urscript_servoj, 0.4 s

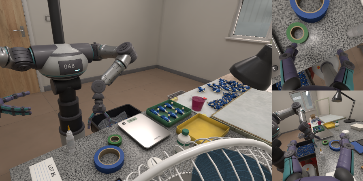R joints 133 61 15 88 30 -75 -24, 347 -225 1001, 16 98 -7, 97 -17 -14, 83, tips 0 -50 96, 8 49 97, -8 49 97. L joints 102 16 52 110 55 46 -5, 349 12 809, 41 -22 -89, -48 -88 0, 81, tips 0 46 96, 8 -45 97, -8 -45 97. Torso joints 277. Camera 879 -267 1244, -68 62 -40, 66 75 5
servoj([2.3246, 1.0694, 0.2583, 1.5342, 0.5160, -1.3047, -0.4265]) # right
rq_move(0) # right
set_thumb([0.000, -0.050, 0.096]) # right
set_index([0.008, 0.049, 0.097]) # right
set_middle([-0.008, 0.049, 0.097]) # right
servoj([1.7771, 0.2709, 0.9102, 1.9173, 0.9587, 0.7972, -0.0873]) # left
rq_move(8) # left
set_thumb([0.000, 0.046, 0.096]) # left
set_index([0.008, -0.045, 0.097]) # left
set_middle([-0.008, -0.045, 0.097]) # left
set_torso([0.277])

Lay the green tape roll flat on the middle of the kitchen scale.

servoj([2.3213, 1.0694, 0.2591, 1.5336, 0.5163, -1.3049, -0.4290]) # right
servoj([1.7743, 0.3409, 0.8487, 1.7875, 1.0268, 0.6379, -0.2979]) # left
rq_move(38) # left
set_thumb([0.000, 0.038, 0.098]) # left
set_index([0.008, -0.041, 0.098]) # left
set_middle([-0.008, -0.041, 0.098]) # left
